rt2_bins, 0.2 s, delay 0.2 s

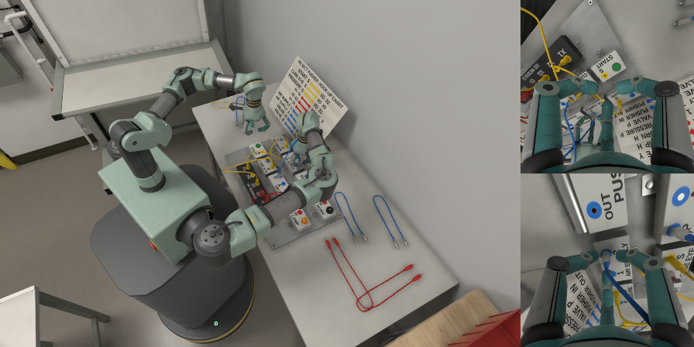R 597 -79 63, 0 3 -100, -46 89 2, 30, tips 0 -23 147, 20 12 147, -20 12 146. L 520 125 160, 0 0 -100, 42 91 0, 29, tips 0 22 133, 19 -11 133, -20 -11 133. Base. Camera -60 -489 1044, 41 40 -82, 71 -71 0

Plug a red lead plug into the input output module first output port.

0 128 128 161 127 128 128 202 128 128 128 128 128 128 128 128 128 128 128 128 128 128 128 203 128 128 128 128 128 128 128 128 128 128 128 128
